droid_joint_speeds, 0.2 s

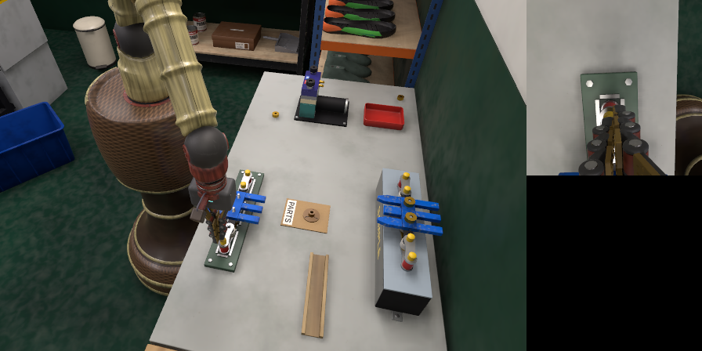R joints 54 19 35 85 0 40 -141, 373 -475 891, 1 0 -100, -100 6 -1, 0. Torso joints 222. Base. Camera 562 -970 1623, -11 69 -72, 99 16 0

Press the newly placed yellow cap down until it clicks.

[0.00, 0.06, 0.03, -0.02, 0.00, -0.07, 0.00, 1.00, 0.000, 0.000, 0.000, 0.00]
